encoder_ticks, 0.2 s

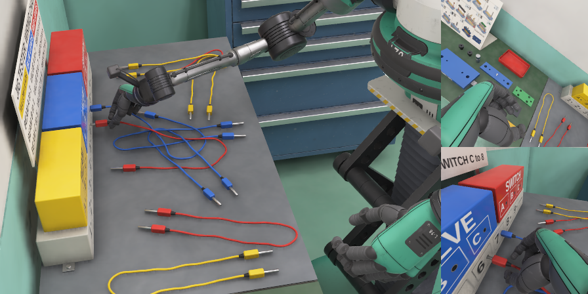R joints 25 35 -18 80 -9 -79 129, 567 -483 47, 55 -13 -82, -24 -97 0, 10, tips 15 29 124, 15 65 125, 6 43 70, -10 40 63, -22 40 56. L joints 53 112 -52 127 119 -36 63, 422 304 318, 14 -81 -57, -81 -42 40, 25, tips 15 -26 124, 21 -67 126, 4 -67 125, -12 -68 122, -27 -69 109. Torso joints 271. Base. Camera 804 769 939, -30 -72 -62, -91 41 -3
2332,2451,1842,2956,1943,1147,3515,10,15,29,124,15,65,125,6,43,70,-10,40,63,-22,40,56,2653,3325,1456,3490,3399,1644,2768,25,15,-26,124,21,-67,126,4,-67,125,-12,-68,122,-27,-69,109,271,0,0,2048

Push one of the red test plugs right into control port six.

2331,2451,1842,2958,1944,1146,3513,5,15,33,124,15,60,125,6,44,73,-10,40,65,-21,39,59,2653,3325,1456,3490,3399,1644,2768,26,15,-26,124,21,-66,126,4,-67,125,-12,-68,122,-27,-70,109,271,0,0,2048
